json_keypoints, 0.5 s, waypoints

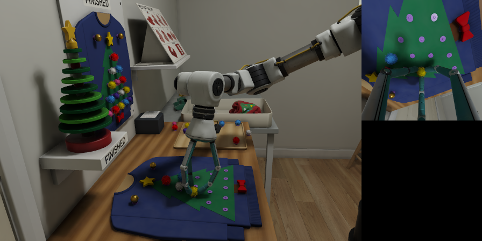R 556 90 858, 13 23 -96, -50 86 13, 21, tips 0 -18 198, 13 8 198, -15 8 198. Base. Camera 466 717 1281, 17 -93 -32, -98 -16 -6
{"arm": {"points": [540.3, 62.6, 973.6, 566.6, 72.2, 855.2, 546.1, 107.2, 860.5], "thumb": [0.0, -17.6, 198.3], "index": [13.1, 8.5, 198.3], "middle": [-15.1, 8.2, 198.2]}, "base": [0.0, 0.0, 0.000]}

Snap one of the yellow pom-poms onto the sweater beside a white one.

{"arm": {"points": [540.5, 64.2, 977.6, 562.6, 79.7, 859.9, 549.8, 101.7, 863.2], "thumb": [0.0, -1.4, 193.3], "index": [-7.8, -4.6, 189.4], "middle": [5.3, -2.8, 190.5]}, "base": [0.3, 0.1, 0.000]}
